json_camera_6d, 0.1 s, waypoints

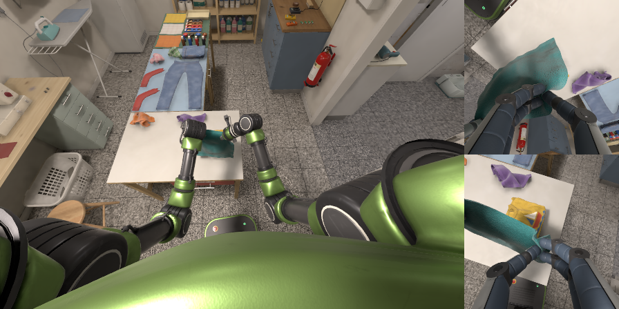R -18 -102 831, -12 -2 99, 91 -40 11, 0, tips 0 -10 145, 12 6 147, -12 3 145. L -175 -102 833, 12 16 98, -80 -57 19, 0, tips 0 10 145, 12 -3 146, -12 -5 146. Base. Head -9 63. Camera 1807, 0 -45 -89
{"right": {"position": [-0.018, -0.102, 0.831], "rotation": [-0.399, -0.914, -0.071, 0.908, -0.405, 0.105], "gripper": 0.000, "thumb": [0.000, -0.010, 0.145], "index": [0.012, 0.006, 0.147], "middle": [-0.012, 0.003, 0.145]}, "left": {"position": [-0.175, -0.102, 0.833], "rotation": [-0.591, 0.805, -0.054, -0.798, -0.572, 0.190], "gripper": 0.000, "thumb": [0.000, 0.010, 0.145], "index": [0.012, -0.003, 0.146], "middle": [-0.012, -0.005, 0.146]}, "base": [0.000, 0.000, 0.000], "head": [-0.152, 1.100]}

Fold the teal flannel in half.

{"right": {"position": [-0.017, -0.097, 0.866], "rotation": [-0.395, -0.915, -0.076, 0.910, -0.402, 0.099], "gripper": 0.000, "thumb": [0.000, 0.018, 0.129], "index": [0.012, -0.017, 0.135], "middle": [-0.012, -0.015, 0.135]}, "left": {"position": [-0.174, -0.096, 0.867], "rotation": [-0.588, 0.806, -0.062, -0.800, -0.568, 0.193], "gripper": 0.000, "thumb": [0.000, -0.018, 0.129], "index": [0.012, 0.019, 0.134], "middle": [-0.012, 0.016, 0.135]}, "base": [0.000, 0.000, -0.001], "head": [-0.160, 1.100]}
